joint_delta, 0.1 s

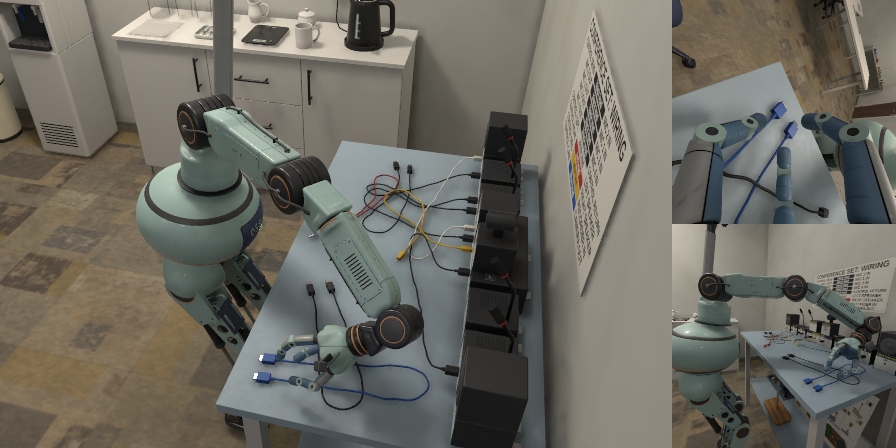R joints 37 76 38 147 -102 19, 322 -450 65, -82 -10 -57, -39 82 42, 46, tips 0 -31 147, 27 16 147, -27 16 147. Torso joints 285. Base. Camera 596 -1158 1027, -20 76 -62, 97 25 0

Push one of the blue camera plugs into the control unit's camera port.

R504510486494500494501i500500500m500500500 B500500500
